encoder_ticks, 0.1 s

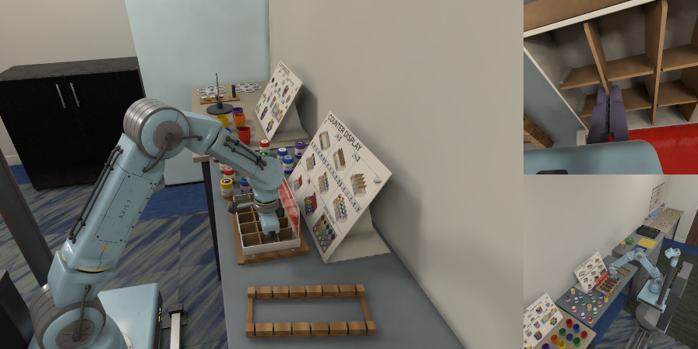R joints -29 33 0 103 -14 52 16, 503 247 42, 0 0 -100, 0 100 0, 2. Torso joints 410. Base. Camera 384 -496 694, 13 84 -52, 98 -17 -4
1718,2427,2051,3215,1889,2635,2229,2,410,0,0,2048

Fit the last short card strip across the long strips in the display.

1719,2426,2052,3216,1887,2635,2224,17,410,0,0,2048
